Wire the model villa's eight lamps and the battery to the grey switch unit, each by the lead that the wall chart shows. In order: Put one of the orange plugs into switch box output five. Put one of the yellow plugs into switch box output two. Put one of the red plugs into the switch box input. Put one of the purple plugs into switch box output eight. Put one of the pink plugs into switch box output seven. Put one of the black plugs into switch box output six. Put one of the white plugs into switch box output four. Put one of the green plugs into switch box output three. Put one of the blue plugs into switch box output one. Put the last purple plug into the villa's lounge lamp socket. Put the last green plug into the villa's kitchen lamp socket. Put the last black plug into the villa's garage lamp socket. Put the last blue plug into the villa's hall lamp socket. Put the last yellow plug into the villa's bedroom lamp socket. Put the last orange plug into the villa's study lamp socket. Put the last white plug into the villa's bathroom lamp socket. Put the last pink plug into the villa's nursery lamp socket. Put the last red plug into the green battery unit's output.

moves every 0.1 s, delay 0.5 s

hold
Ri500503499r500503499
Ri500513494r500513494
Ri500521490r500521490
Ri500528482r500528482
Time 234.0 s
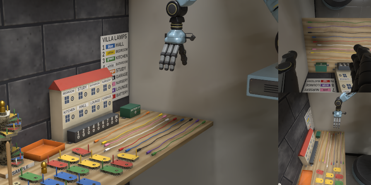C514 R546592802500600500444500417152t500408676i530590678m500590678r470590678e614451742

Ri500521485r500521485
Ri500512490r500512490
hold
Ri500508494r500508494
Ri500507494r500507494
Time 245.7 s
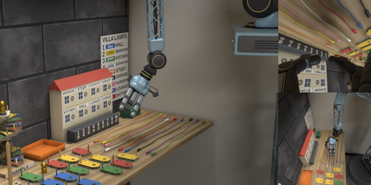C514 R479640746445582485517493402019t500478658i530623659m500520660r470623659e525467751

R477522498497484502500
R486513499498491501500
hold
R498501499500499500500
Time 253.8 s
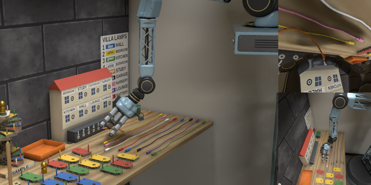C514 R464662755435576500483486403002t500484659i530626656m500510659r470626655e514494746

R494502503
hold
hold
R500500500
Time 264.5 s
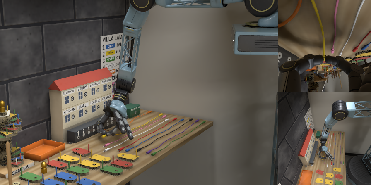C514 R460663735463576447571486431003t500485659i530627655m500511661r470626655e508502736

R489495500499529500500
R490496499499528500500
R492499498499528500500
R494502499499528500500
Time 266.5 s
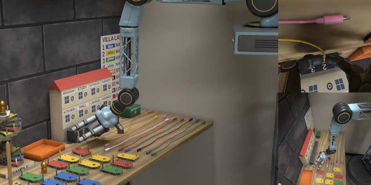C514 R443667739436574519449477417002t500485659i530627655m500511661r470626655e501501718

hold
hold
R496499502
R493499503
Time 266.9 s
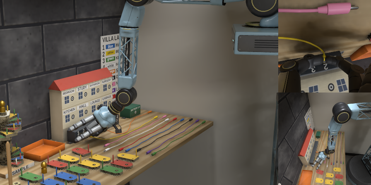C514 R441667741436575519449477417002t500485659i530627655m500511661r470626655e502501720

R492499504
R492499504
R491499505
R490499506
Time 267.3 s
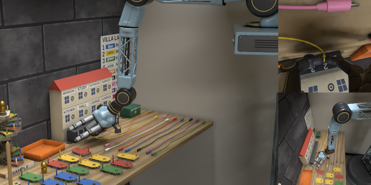C514 R441667741436575519449477417003t500485659i530627655m500511661r470626655e502501720

R491499506
hold
hold
hold
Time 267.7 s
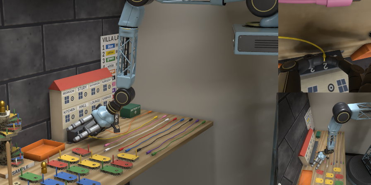C514 R440667742437575519448478417003t500485659i530627655m500511661r470626655e502501720

hold
R499500500t500510494m500485491
R501500499t500499500m500499500
R502500499m500501500
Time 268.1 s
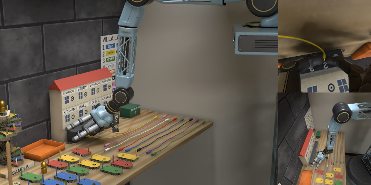C514 R438667743436575519449477417003t500485659i530627655m500511661r470626655e502501720

R502499498t500499500
R506494496t500498500m500502500
R510487494499500501500m500502500
R520479489495503506500t500494500m500505500
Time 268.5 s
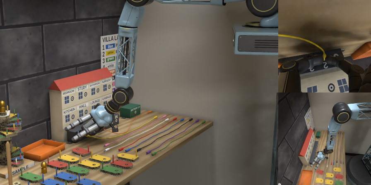C514 R438667743436575519449477417002t500485659i530627655m500511661r470626655e502501720

R528475485489507512500t500494499i500499501m500507499r500499501
R531480486481509517500t500496499m500505499e515497538
R528487488475509520500t500499499e513512534
R525494490470507519500i500499501e510519527
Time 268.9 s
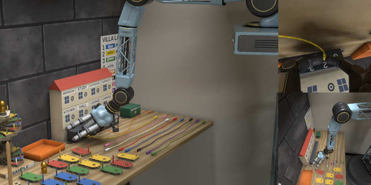C514 R439665742436574519449477417005t500484659i530627655m500512661r470626655e502499720

R523496490467504515500e510523524
R523498492465502510500e518518537
R524499492463500505500e527514550
R523499493462499499500
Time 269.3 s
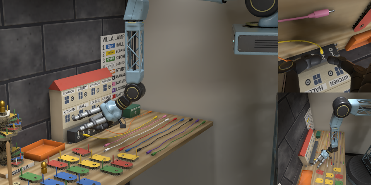C514 R450657737426566513447454429016t500479658i530626656m500518660r470625656e506496731

R522500493462498494500
R520501493465498489500
R519502493469497485500
R518503493473498482500
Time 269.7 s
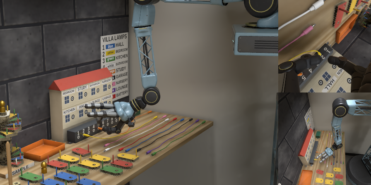C514 R459655732416553492453420462016t500479658i530625656m500518660r470625656e513503745

R517503494476499479500
R516504494479500477500
R516505493483501475500
R516506492486502473500
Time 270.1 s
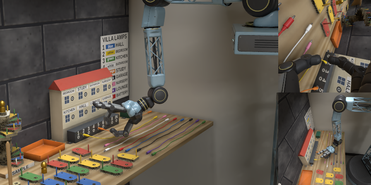C514 R467655728421551466445417503016t500479658i530625656m500518660r470625656e523503760

R516506491489504472500
R516507491493506471500
R515507492496506474500
R510505494499505481500
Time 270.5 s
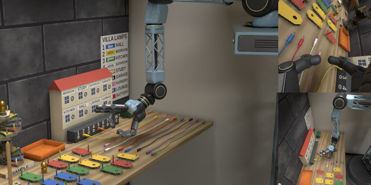C514 R474656725437558449424440526016t500479658i530625656m500518660r470625656e524500761

R506503497500503489500
hold
R501501500501500499500
hold
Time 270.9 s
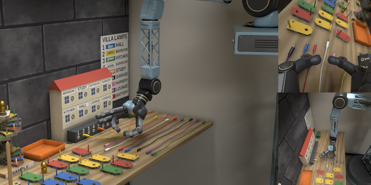C514 R481659722458571444411477538016t500479658i530625656m500518660r470625656e518494752

hold
R499505497500501500500
R499511494500503500500
R498518490500505500500
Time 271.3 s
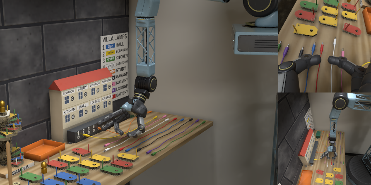C514 R484660721465576445410489542016t500479658i530625656m500518660r470625656e516492748

R497520489500506500500
R496521488500505500500
R494519487500503500500
R493512486
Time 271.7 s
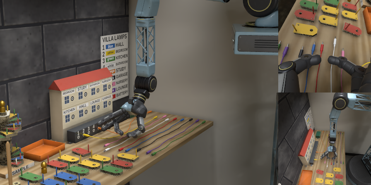C514 R483661720465576446410489542016t500479658i530625656m500518660r470625656e515494748

R493505487
R496503493
R500504500
hold
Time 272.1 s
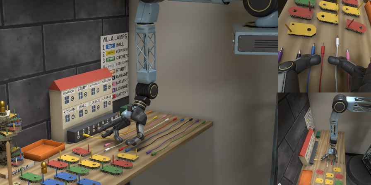C514 R482669715461576448413489549016t500479658i530625656m500518660r470625656e515502748

R501503502501501501500
hold
Rt500498502
hold
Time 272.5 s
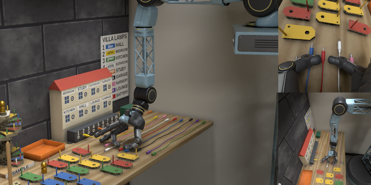C514 R480672711461576448413490549015t500480657i530625656m500518660r470625656e514503746

Rt500502501m500497500
Rt500504501m500495500
Rt500504501
Rt500504501m500495500
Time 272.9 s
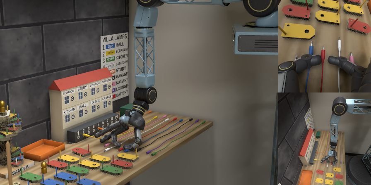C514 R480672712461576449414489549015t500480657i530625656m500518660r470625656e514504746

Rt500503501m500495500
Rt500503500m500495500
Rt500504500m500498500
Rt500506497i500497503m500490494r500497503
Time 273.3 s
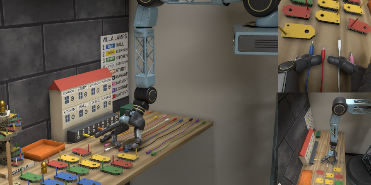C514 R480672712461576449414489549009t500483657i530625656m500515660r470625656e514504746

Rt500512493i500493506m500480487r500493506
Rt500517489m500472480r500493506
Ri500493506r500492506
Rt500518488i500492506r500492506
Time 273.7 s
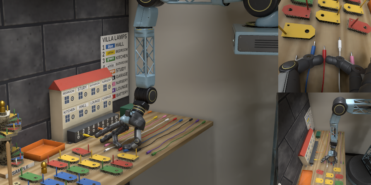C514 R481672712461576449414489549003t500485658i530625656m500512661r470625656e514504747

Ri500492506m500472480
Ri500492506r500492506
Ri500492505
Ri500507494r500506495
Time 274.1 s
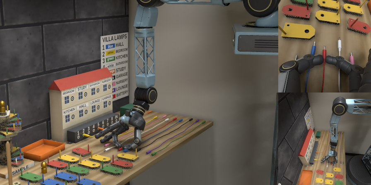C514 R480672712460576449414489549003t500485659i530619662m500512661r470622660e514503747

Rr500512489
Ri500514490r500513488
Ri500512490
Rr500500499
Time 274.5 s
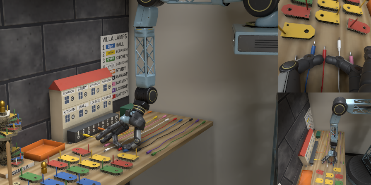C514 R480672712460576449414488549003t500485659i530611668m500511661r470619662e514503747

Rr500496504
Rr500495505
hold
hold
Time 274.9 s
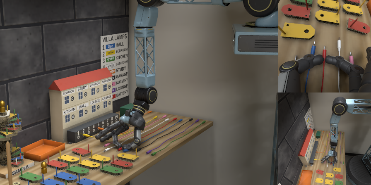C514 R480672712460576449414488550003t500485659i530620661m500512661r470630652e514503747

hold
R502496502
R503488507500502500500
R505478520500508500500
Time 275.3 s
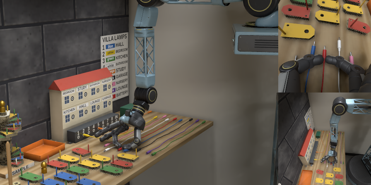C514 R480672712461576449414489550003t500485659i530626656m500512661r470627654e514504747

R506472533500515501500
R506474544500523501500
R505479549500528500500
R504485552500530500500e517485519
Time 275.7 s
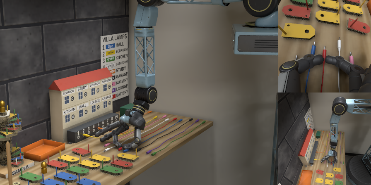C514 R481670713460576449414489550003t500485659i530626655m500511661r470626656e514502747

R504489552500530501500
R503493552501530501500
R503496552501531500500
R503499552501532500500
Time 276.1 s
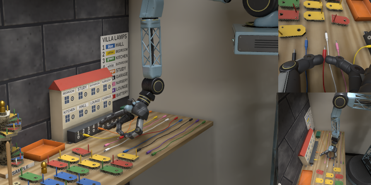C514 R482660729447576463432488572003t500485659i530626655m500511661r470626656e522492757

R503501552501532500500e502502503
R503504552501531500500e498505499
R502507552501531500500e495507496
R502511551502531500500
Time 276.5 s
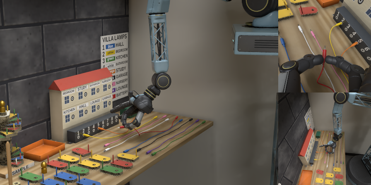C514 R483657751436576488468488594003t500485659i530626655m500511661r470626656e527488763

R500513550502531500500
R497515547502528500500
R493516543501524500500
R490515531501516499500
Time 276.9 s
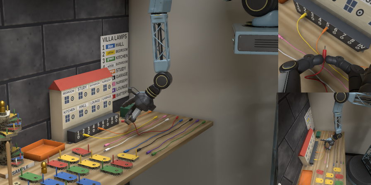C514 R484658773437576515510488599003t500485659i530626655m500511661r470626656e528489764

R488511518501508499500
R491506506
R496502501
hold
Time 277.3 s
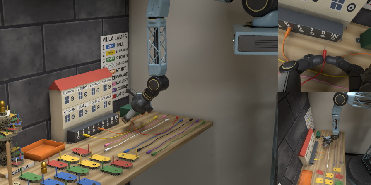C514 R484664793448576538546487588003t500485659i530626655m500511661r470626656e526495763

hold
hold
hold
hold
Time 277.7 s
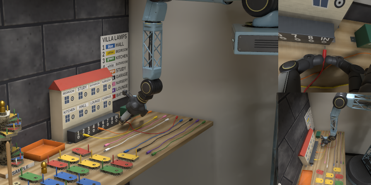C514 R481667797451576542552486584003t500485659i530626655m500511661r470626656e525499761

R496500500
R492501501
R491501502
R493500503
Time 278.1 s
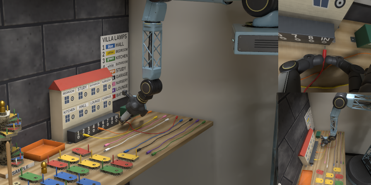C514 R481667797451576543552486584003t500485659i530626655m500511661r470626656e524499761

R495499503
R496499504
hold
hold
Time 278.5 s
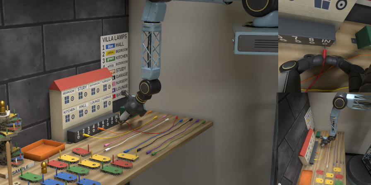C514 R478667798451576543552486584003t500485659i530626655m500511661r470626656e524499760

hold
R497499503
R495499505
R493499506
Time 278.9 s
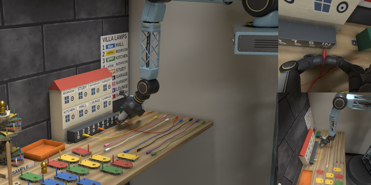C514 R477667799451576543552486584003t500485659i530626655m500511661r470626656e524499760

R493500506e497503497
R492499506
R491499507
hold
R495499504
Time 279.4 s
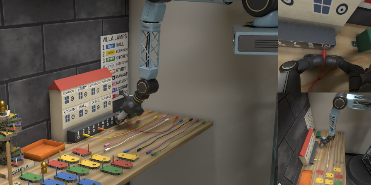C514 R476667800451576542552486584003t500485659i530626655m500511661r470626656e524500761

hold
hold
R499499502t500510494m500485491
R501499500t500500501m500499500
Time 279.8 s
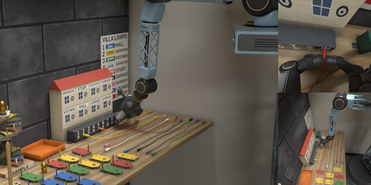C514 R475667801451576542552486584003t500485659i530626655m500511661r470626656e523500760

Rt500499500m500501500
R502498499
R505494497t500498500m500502500
R509489493500499500500t500497500m500503500
R516481484500495500500t500495499i500499501m500506500r500499501
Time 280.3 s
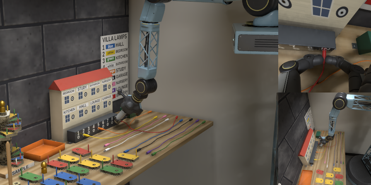C514 R475667801451576543552486584003t500485659i530626655m500511661r470626656e523500760

R523476473500490500500t500495499m500506500
R526479462500482500500t500497499m500505499
R524485456499476501500m500502499
R522491453499472501500e515490514
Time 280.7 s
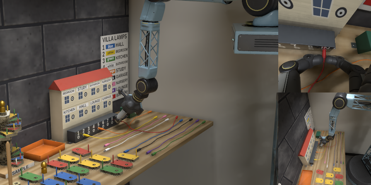C514 R476665799451576542552486585006t500484659i530626655m500513661r470626656e523497760

R521494452499471501500
R520496451499471500500
R520497451498471500500
R520499452498470500500
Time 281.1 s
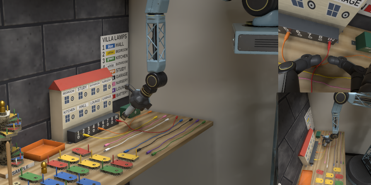C514 R486656786443576531532486594016t500479658i530625656m500518660r470625656e528488764

R521500452498470500500e503501504
R520501451498471500500e498503499
R519503451499471500500e494505495
R519506452499470500500e492507493
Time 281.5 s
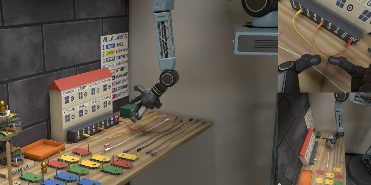C514 R494654766436576507494486599016t500479658i530625656m500518660r470625657e531486767

R518507452498470500500e489508490
R518508451498471499500
R518510451499471499500
R518511453499472499500
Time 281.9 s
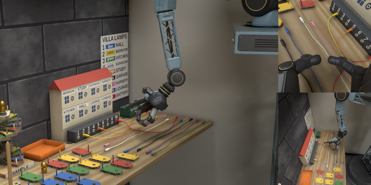C514 R502654746438576481456487589016t500479658i530625656m500518660r470625657e530487766

R516512458499475499500
R511509470499482499500
R507506480500488499500
R504503491500494500500
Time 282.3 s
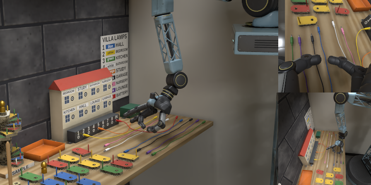C514 R509657726451576458425488565016t500479658i530625656m500518660r470625657e525490760

R502501496
hold
hold
hold
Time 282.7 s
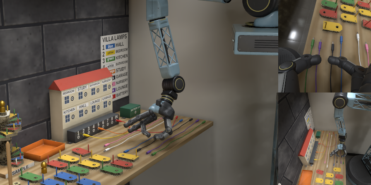C514 R515661713464576446410489543016t500479658i530625656m500518660r470625657e519494754

R498503497
R497506494
R495511488
R493515484
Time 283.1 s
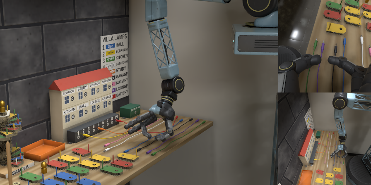C514 R515661712465576445410488541016t500479658i530625656m500518660r470625657e519495753

R492518483
R493519485
R495516490
R497512495
R499506499
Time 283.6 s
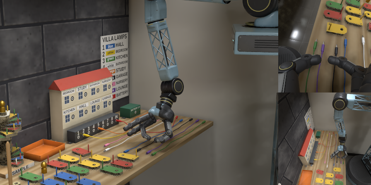C514 R514664709465576445409489541016t500479658i530625656m500518660r470625657e517499751

R501503499
hold
hold
Rt500498501
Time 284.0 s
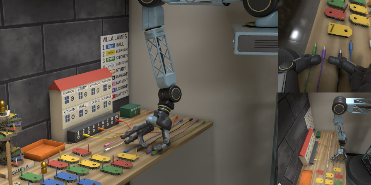C514 R511671704465576445410489541016t500479658i530625656m500518660r470625657e515505749

Rt500502501m500497500
Rt500504501m500495500
hold
Rt500504501m500495500
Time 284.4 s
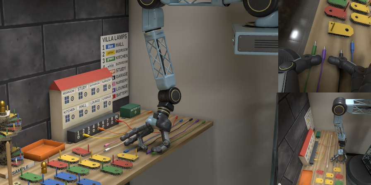C514 R511672704466576445409489541014t500481657i530625656m500518660r470625657e515505749

Rt500503500m500495500
Rt500503500m500495500
Rt500500499m500498499
Rt500507496i500495504m500487493r500495504
